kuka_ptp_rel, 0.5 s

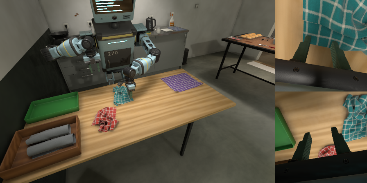R joints 115 57 -74 125 -78 104 -110, 387 -247 235, -5 0 -100, 1 100 0, 42. L joints 98 5 -87 72 -104 84 -24, 525 -32 32, -1 -5 -100, -100 1 1, 43. Torso joints 425. Base. Camera 1345 -248 681, -76 26 -59, 35 93 -4

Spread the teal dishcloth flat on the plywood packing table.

L: PTP_REL {A1 -0.93, A2 -0.38, A3 -0.59, A4 -1.36, A5 -0.58, A6 -1.17, A7 -0.75}
